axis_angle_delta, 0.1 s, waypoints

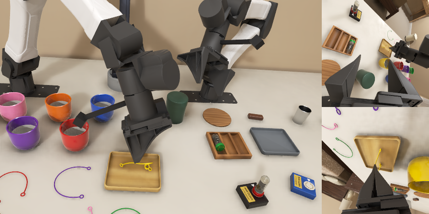R 377 30 44, 34 33 -88, -94 1 -35, 0. L 249 211 161, 66 -32 -68, 10 -86 51, 75. Camera 738 -11 455, -79 17 -59, 12 98 13

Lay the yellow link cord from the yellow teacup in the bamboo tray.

right position: 1.2 -0.1 -1.9; rotation: -0.23 -0.89 -0.39 0.1; gripper: 2.0
left position: 0.0 0.0 0.0
